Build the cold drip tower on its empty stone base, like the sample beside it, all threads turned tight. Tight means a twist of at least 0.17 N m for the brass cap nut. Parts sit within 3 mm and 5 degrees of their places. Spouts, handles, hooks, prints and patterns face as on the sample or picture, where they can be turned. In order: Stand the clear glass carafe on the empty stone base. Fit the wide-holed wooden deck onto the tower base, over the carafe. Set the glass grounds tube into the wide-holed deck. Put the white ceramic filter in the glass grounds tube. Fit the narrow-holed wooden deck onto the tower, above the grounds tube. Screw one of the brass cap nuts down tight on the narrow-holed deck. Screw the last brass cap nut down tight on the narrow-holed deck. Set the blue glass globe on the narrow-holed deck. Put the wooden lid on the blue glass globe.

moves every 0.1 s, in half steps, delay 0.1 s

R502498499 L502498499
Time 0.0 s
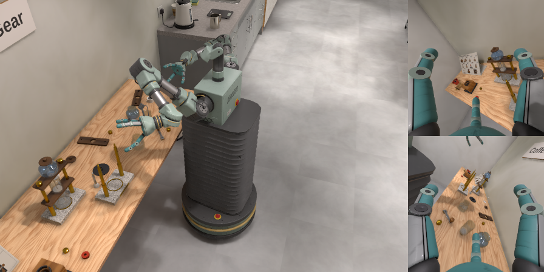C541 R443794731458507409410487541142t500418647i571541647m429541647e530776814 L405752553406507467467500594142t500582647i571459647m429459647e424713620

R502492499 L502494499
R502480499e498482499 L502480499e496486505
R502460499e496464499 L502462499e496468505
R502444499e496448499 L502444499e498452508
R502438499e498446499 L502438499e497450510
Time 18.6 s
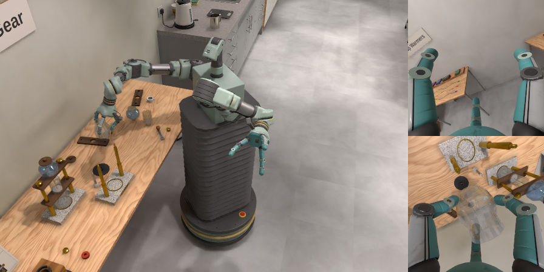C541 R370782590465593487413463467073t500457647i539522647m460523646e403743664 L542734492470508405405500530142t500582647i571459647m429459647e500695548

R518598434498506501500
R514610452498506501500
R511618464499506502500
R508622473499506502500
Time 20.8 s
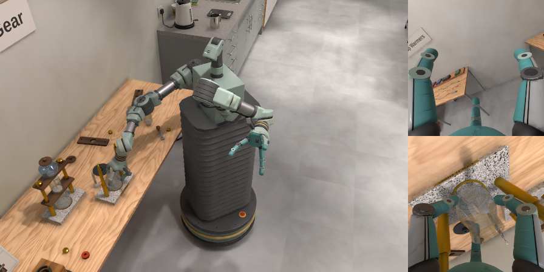C541 R374850573463592490411462475073t500457647i539522647m460523646e414783646 L542734493470508405405500530142t500582647i571459647m429459647e500695549

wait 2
R504496501
R504498501499500498500
R504500501
R503504503
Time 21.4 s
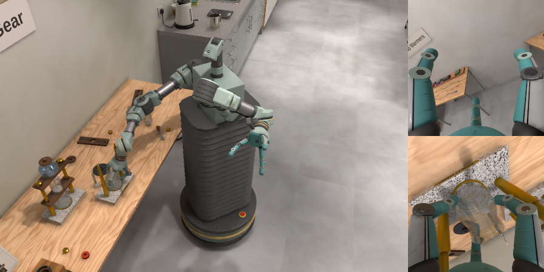C541 R374850572464593489411463475073t500457647i539522647m460523646e414783646 L542734493470508405405500530142t500582647i571459647m429459647e500695549

R503508503
R503510503
R501510502
R501506502500500500500
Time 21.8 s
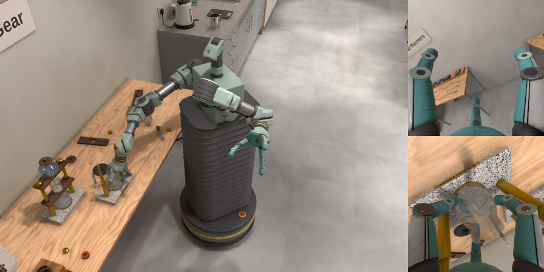C541 R374853572464593489411463475073t500457647i539522647m460523646e415785646 L542734493470508405405500530142t500582647i571459647m429459647e500695549

R501502504
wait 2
Rt500505499i493497499m507496499
Rt500499500i499500500m500499500
Rt500498500i501501500m499501500
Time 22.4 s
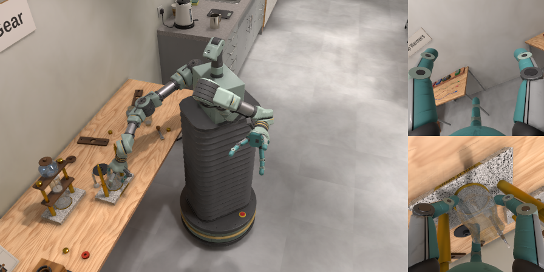C541 R374853572465593489411463475078t500455646i541524647m459524646e415785645 L542734493470507405405500530142t500582647i571459647m429459647e500695549

Rt500497500i502501500m498501500
Rt500497500i503502500m497502500
Rt500493500i505503500m494503500
R501498502m496502500
Ri502501500m498501500
hold
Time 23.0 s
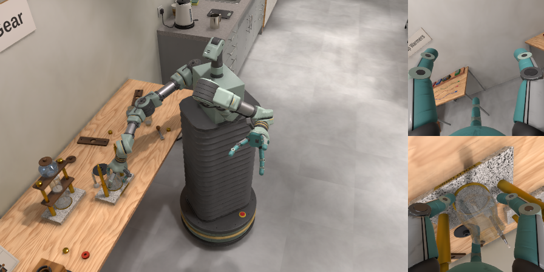C541 R374853572465593489410463475088t500448646i545526647m455526646e415785645 L542734493470508405405500530142t500582647i571459647m429459647e500695549

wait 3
R503490503
R504482501
R503466503
R505448504t500496500i504502500m497502500e488468505
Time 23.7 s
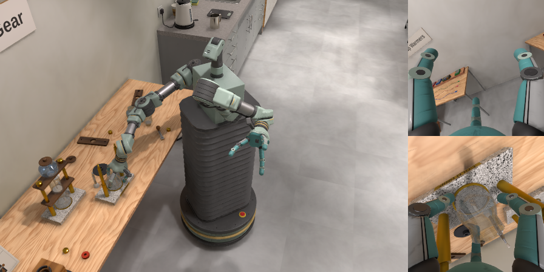C541 R374852572465593489410463475089t500448646i545526647m455526646e415784645 L542734493470507405405500530142t500582647i571459647m429459647e500695549

R507420506t500494500i505503500m495503500
R510394507m496502500
R511376512
R511370520499502498500
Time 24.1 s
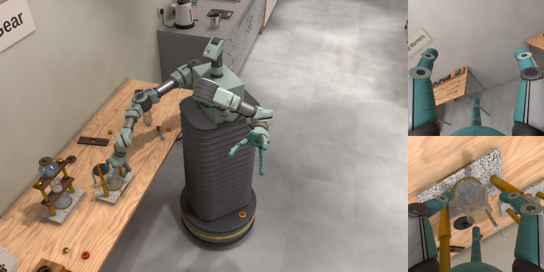C541 R375838572464593489411463475098t500443646i549529647m451529647e410774649 L542734493470508405405500530142t500582647i571459647m429459647e500695549

R510370530
R508374544501502496500
R507382561501502496500i501500500
R506392577502504494500
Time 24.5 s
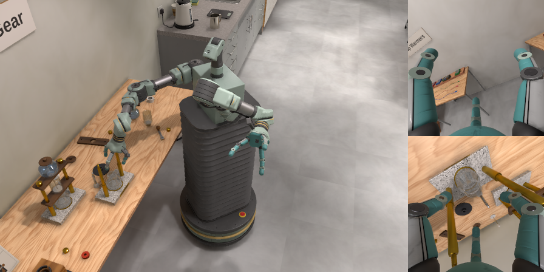C541 R377816578465593489410464476099t500442646i550529647m450529647e404761656 L542734493470507405405500530142t500582647i571459647m429459647e500695549

R505408595500504494500
R503424609500504492500
R499444621500504492500
R499460627502504492500
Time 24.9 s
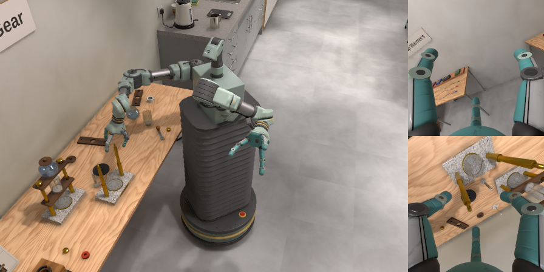C541 R378800594469594490408467478099t500442646i550529647m450529647e398751673 L542734493470507405405500530142t500582647i571459647m429459647e500695549

R498476631502506494500
R498486633502506494500
R495494634500506492500
R495496634500504492500
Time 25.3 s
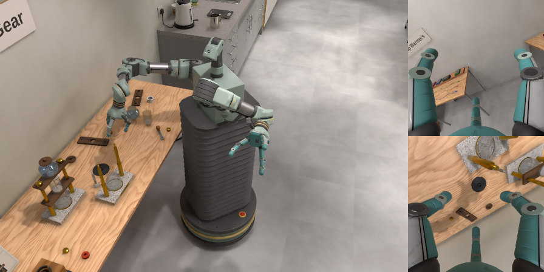C541 R377796617471595491407470481099t500442646i550529647m450529647e395747695 L542734493470507405405500530142t500582647i571459647m429459647e500695548

R495500634500504492500
R495498634502504494500
R495498634502504492500
R496498632502504494500
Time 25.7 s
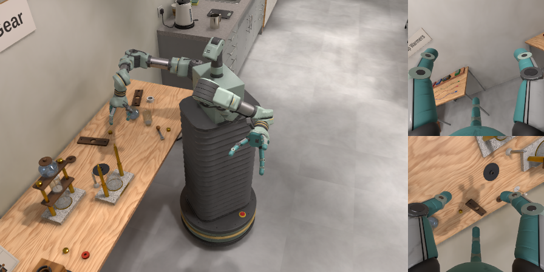C541 R376796638475596491405474483099t500442646i550529647m450529647e395747712 L542734493470507405405500530142t500582647i571459647m429459647e500695548

R498500633502504492500e530518609
R498500633502504494500
R496498632502504492500
R496498632502504494500
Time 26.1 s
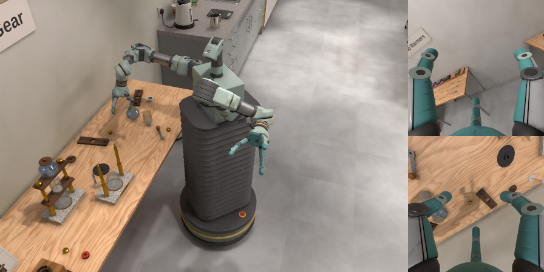C541 R375796664479597493404478485099t500442646i550529647m450529647e403750739 L542734493470507405405500530142t500582647i571459647m429459647e500695548

R496496630502506494500
R496498630502506494500
R496498630502506494500
R496498632502504494500
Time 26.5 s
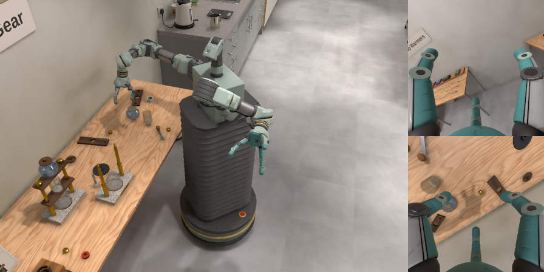C541 R374796687482598494402482488099t500442646i550529647m450529647e413753756 L542734493470507405405500530142t500582647i571459647m429459647e500695548

R496498632502504494500
R496498630502504494500
R498498631502504492500
R498498631502504494500
